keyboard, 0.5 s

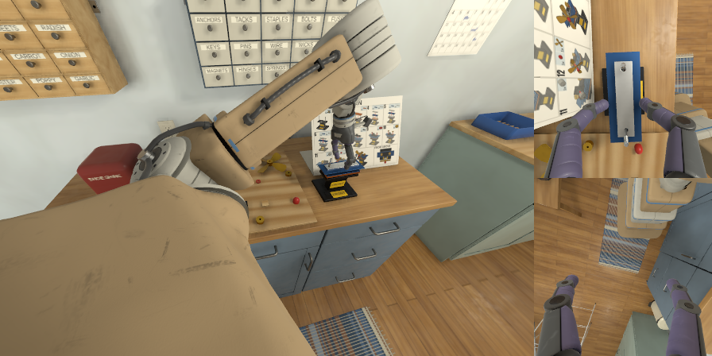R 327 265 -132, 0 100 0, -42 0 91, 126, tips 0 -74 146, 0 74 147. L 262 377 508, 25 97 5, 22 -1 -98, 45, tips 0 32 146, 0 -29 147. Base. Head 65 42. Camera 520, 0 67 74, 100 0 0

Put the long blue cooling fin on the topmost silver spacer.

R> s1 L> a65 r25 s2 k3 q19 j1 z13
